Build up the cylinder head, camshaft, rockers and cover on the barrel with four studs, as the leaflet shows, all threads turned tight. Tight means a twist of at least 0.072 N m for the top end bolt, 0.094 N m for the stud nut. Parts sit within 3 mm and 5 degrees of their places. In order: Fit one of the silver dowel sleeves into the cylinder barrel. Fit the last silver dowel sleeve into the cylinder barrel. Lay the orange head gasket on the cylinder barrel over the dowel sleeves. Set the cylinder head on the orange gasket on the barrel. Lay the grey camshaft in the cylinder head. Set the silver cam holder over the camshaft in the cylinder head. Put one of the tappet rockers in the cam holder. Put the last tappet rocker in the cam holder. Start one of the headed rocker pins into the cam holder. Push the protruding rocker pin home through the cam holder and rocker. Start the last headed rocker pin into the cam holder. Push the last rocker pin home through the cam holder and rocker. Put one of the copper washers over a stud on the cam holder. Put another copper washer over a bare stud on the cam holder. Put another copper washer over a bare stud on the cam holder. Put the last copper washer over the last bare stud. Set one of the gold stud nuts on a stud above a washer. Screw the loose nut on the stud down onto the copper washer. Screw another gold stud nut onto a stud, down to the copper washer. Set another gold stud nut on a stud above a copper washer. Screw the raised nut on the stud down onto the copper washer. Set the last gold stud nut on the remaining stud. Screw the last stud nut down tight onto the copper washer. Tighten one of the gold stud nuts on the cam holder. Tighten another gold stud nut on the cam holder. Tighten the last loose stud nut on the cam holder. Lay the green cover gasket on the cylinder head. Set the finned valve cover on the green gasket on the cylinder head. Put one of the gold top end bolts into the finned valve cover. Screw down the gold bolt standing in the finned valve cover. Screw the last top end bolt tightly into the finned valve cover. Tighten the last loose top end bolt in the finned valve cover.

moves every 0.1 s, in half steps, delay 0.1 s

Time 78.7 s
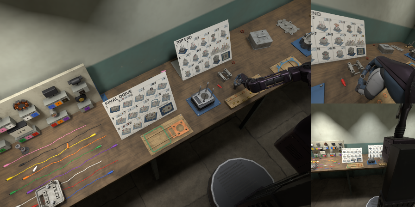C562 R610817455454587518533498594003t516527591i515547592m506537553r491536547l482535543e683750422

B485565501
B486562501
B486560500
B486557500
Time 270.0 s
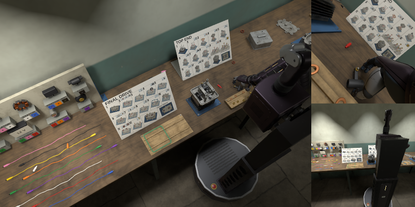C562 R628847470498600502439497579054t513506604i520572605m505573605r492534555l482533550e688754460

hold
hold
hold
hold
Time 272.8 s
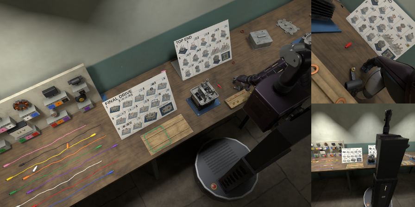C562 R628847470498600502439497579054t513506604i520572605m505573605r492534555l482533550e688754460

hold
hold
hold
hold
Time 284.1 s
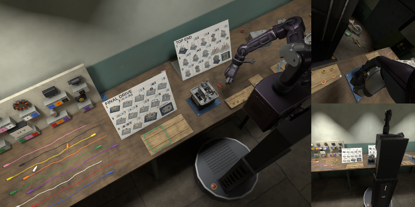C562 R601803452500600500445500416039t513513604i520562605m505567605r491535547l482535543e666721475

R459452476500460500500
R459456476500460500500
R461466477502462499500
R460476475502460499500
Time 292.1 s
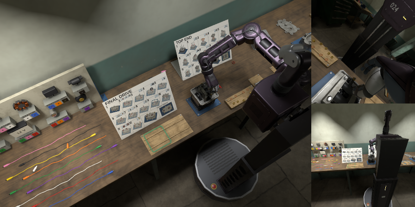C562 R570793434499600505554504416047t512508605i519572606m505563603r492534555l482533549e612720466

Rt501484498i495514497m501480464r500500501l500500501
Rm501492475
Rt500496499m500499490
Rm500499496
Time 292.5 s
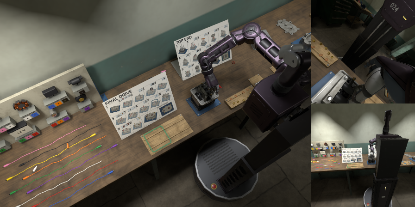C562 R570793434499600505554504416060t513490603i513588604m505537565r492534556l482533550e612720466

hold
hold
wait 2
R516498510491518505500t500504501i499496501
R533498521480538510500t500509499i499487496
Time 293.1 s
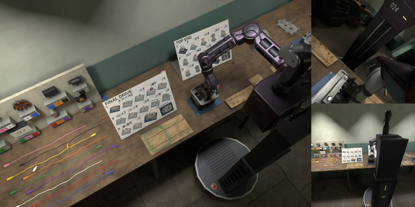C562 R570793434499600505554504416060t512490603i513589603m505536563r492534556l482533550e612720466

R540500526477546512500t500512494i500482488
R540502526477546512500t500513488i500486487
R534502523479546511500t500512488i501490491
R532504519479546511500t501512492i501490498
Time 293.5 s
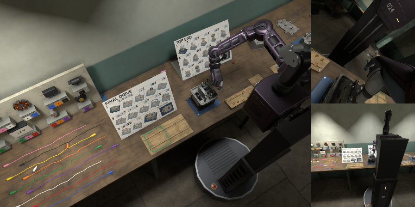C562 R577793439490599491526493404038t513503599i513570594m505536563r492534556l482533550e631724474

R532504519479546511500t501512496i502488500
R533506521479546511500t501509498i501490500
R531508520480546510500t501510500i501495500
R530508519480548510500t500504500i500497499
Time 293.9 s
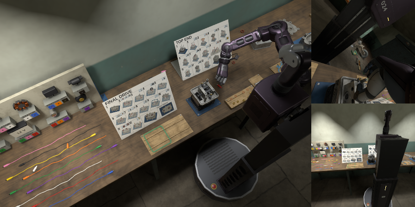C562 R584794444477595481492478403018t514517591i514558592m505536563r492534556l482533550e653730476

R530508519481548507500t500510497i502488494m500500498r500500498l501500499
R531508520481548507500t500500499i500499500m500501500r500500499l501500500
R531510520481548507500t501501500
R533512521482548505500t501505498i501496499m500501500
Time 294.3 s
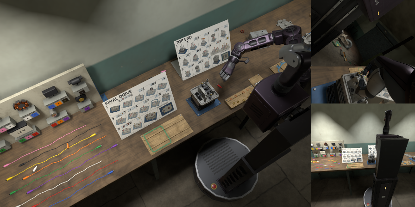C562 R591796449463590478460463416005t514525589i516550589m505536561r492534555l482533549e672736473

R534512523483548502500t500500501i499502501m500500501r500500501
R534514523485548501500
R535516525487550500500i499505502m500499500
R536520527487550497500
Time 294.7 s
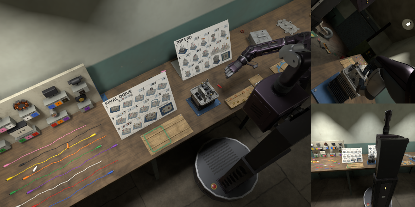C562 R598799454453587482435453441007t514525590i515553591m505537563r492534555l482533550e688739465

R538522530487550493500
R539522532489550492500
R541526533490550489500
R542530534489548488500
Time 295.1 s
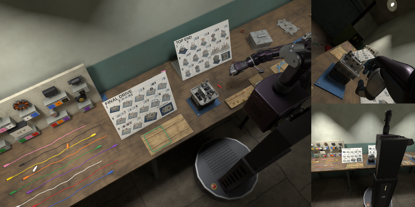C562 R607804462452587492416452474009t514524591i515555592m505536562r492534556l482533550e699740457

R541532537490548485500
R542534539492548484500
R543538541493548481500
R546542542492548480500
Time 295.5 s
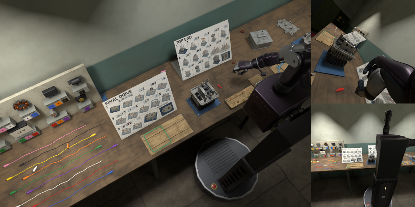C562 R617811470460592502409461511009t514524591i515555592m505536562r492534556l482533550e705741451

R544546543492546480500
R545548544494546479500
R543550545494546479500
R542552546492548480500
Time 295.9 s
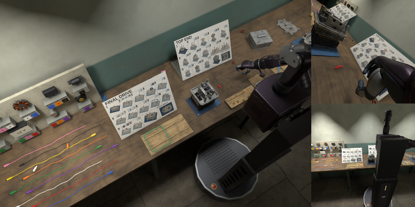C562 R628821480477597507414476545009t514524591i515555592m505536562r492534556l482533550e707744448

R542554546492548480500
R540556547492548480500
R538556543493548481500
R533550539492544484500
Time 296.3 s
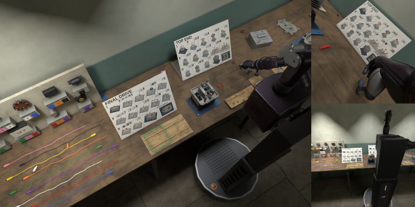C562 R638833490494600505433492574009t514524591i515555592m505536562r492534556l482533550e704750449

R521530523495528489500
R506508508500510496500
hold
hold
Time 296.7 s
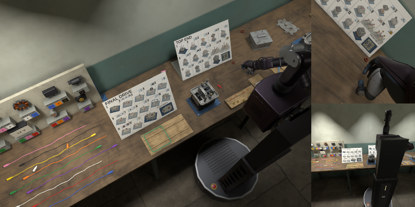C562 R643841496503600501451500587009t514524591i515555592m505536562r492534556l482533550e701755450

hold
hold
R497500499
R496500500
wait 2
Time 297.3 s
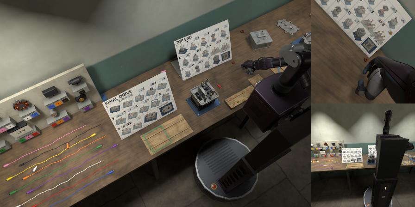C562 R643841496503600502450500587009t514524591i515555592m505536562r492534556l482533550e700755450

hold
B496498500
B485493500
B471487500
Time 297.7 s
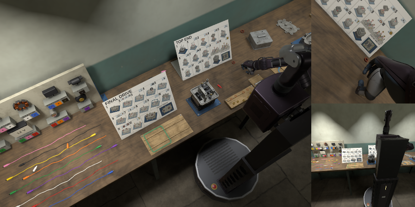C562 R643841495503600502450500587009t514524591i515555592m505536562r492534556l482533550e701755450

B460482500
B455479500
B455480500
B462483499
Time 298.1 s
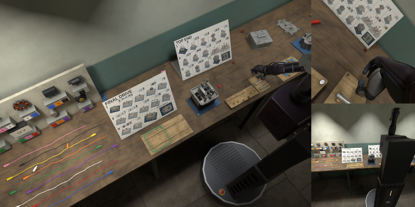C562 R660840483502600502450500587009t514524591i515555592m505536562r492534556l482533550e715755440

B475489499
B490495500
hold
hold
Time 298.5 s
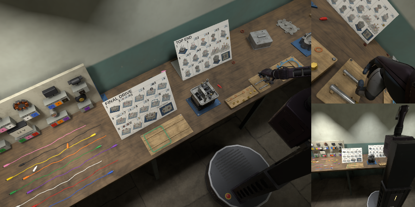C562 R668840477502600502451499587009t514524591i515555592m505536562r492534556l482533550e725755432

hold
hold
hold
hold
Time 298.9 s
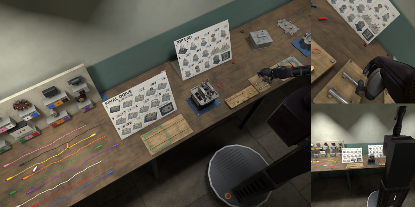C562 R668840478503600502450500587009t514524591i515555592m505536562r492534556l482533550e725755432

hold
hold
R501526497
R503552496
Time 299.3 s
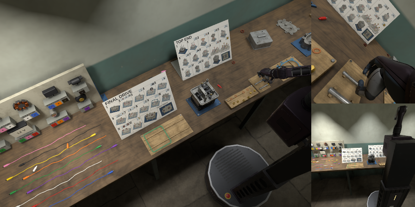C562 R668841478503600502450500587009t514524591i515555592m505536562r492534556l482533550e725755432

R501552497
R499536498
R499516498500502500500
hold
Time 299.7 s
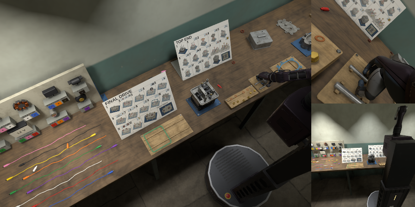C562 R668851478503600502451500587009t514524591i515555591m505536562r492534556l482533550e722761431

hold
Rt500505500i500495500
hold
hold
Ri500496501
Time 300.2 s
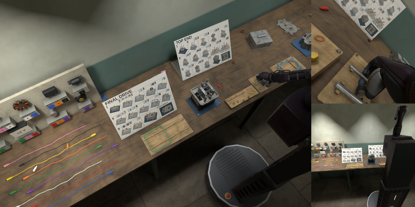C562 R668851478502600502451500587004t514527591i515552591m505536562r492534556l482533550e722762431

Ri500496501
Rt500496500i500495501
Rt500500499i500499499
R499502498t501503498i501497498m500501499r500500498l500500499
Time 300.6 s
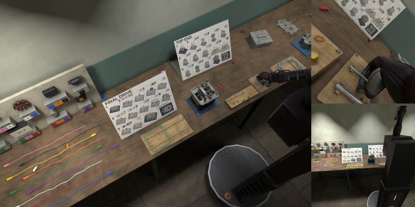C562 R668851478502600502451500587002t514528591i515548592m505536562r492534556l482533550e722762431

Rt501507497i501495496m500500497l500500498
Rr500500497
Rt501506498i501494497m500500497l501500498
Rm500500497r500500498l501500498
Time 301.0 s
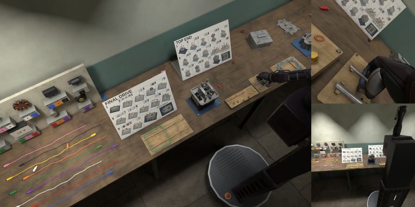C562 R668851478503600501451500587000t515529589i516547591m505536560r492534554l482533548e722762431

Rr500500498
Rm500500497r500500498l500500498
Rr500500498l500500498
hold
R499492498m500500498r500500498l500500498
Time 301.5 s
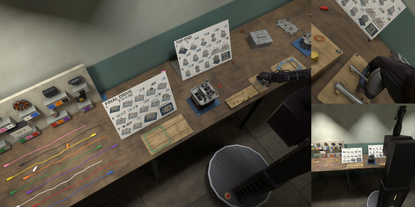C562 R668851478503600501451500587000t515530590i516547591m505536555r492533551l482533545e722762431

R499480498
R497454499
R493422499i501493497m500501499r500501499l500501499
R477410494
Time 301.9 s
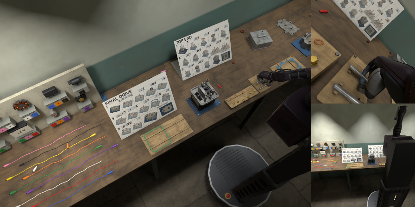C562 R668846478503600501451500587000t515530590i516547591m505536554r492533549l482533544e724759432

R450422485
R426438482
R413450479498498501500t500506497i501494497r500501499l500501500e470506524
R408458478
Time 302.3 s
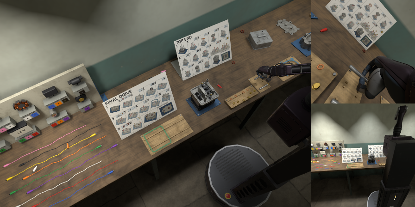C562 R659829475503600502451500587000t515529590i516547591m505537553r492534548l482534543e725753434

R407460476
R407462476
R404464475499500503500r499501499
R406470474
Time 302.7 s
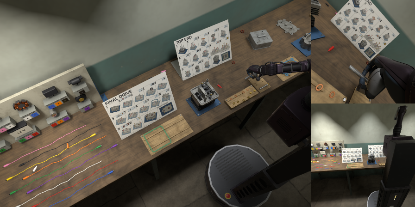C562 R639821471502600501451500587000t514529590i515547591m505537553r492535547l482535543e714758440

R404474475e421524525
R402480476e413522522
R402486476e409524515
R401490474e406520510
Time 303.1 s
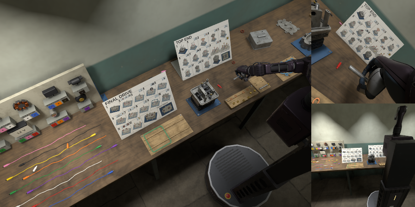C562 R618815466501600500451500587000t514529590i515547591m505537553r491536547l482535543e697764445

R401492474499500503500e404500515
R400492472e401478521
R400492472e396464520
R425494480e420468511
